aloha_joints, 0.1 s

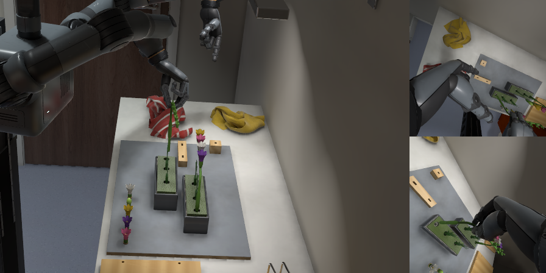R joints 126 14 -93 83 -92 82 -114, 434 163 282, 5 -43 -90, 95 31 -9, 2, tips 17 38 123, 24 56 124, 6 56 124, -14 43 57. L joints 35 97 -24 71 -61 102 -112, 488 424 388, -11 -85 -52, -26 -48 84, 70, tips 17 12 122, 29 -105 124, 6 -44 75, -13 -41 66. Torso joints 726. Base. Camera 752 -1475 1092, -11 87 -48, 98 18 9
[0.613, 1.699, -0.414, 1.247, -1.060, 1.778, -1.948, 0.73, 0.017, 0.012, 0.122, 0.029, -0.105, 0.124, 0.006, -0.044, 0.075, -0.013, -0.041, 0.066, 2.192, 0.245, -1.631, 1.441, -1.599, 1.429, -1.993, 0.02, 0.017, 0.038, 0.123, 0.024, 0.056, 0.124, 0.006, 0.056, 0.124, -0.014, 0.043, 0.057, 0.726, 0.000, 0.000, 0.000]

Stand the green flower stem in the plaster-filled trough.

[0.613, 1.699, -0.414, 1.246, -1.060, 1.779, -1.949, 0.74, 0.017, 0.012, 0.122, 0.029, -0.105, 0.124, 0.006, -0.044, 0.074, -0.013, -0.041, 0.066, 2.175, 0.239, -1.642, 1.441, -1.585, 1.442, -1.909, 0.00, 0.019, 0.051, 0.118, 0.023, 0.049, 0.122, 0.006, 0.050, 0.121, -0.014, 0.043, 0.057, 0.726, 0.000, 0.000, 0.000]
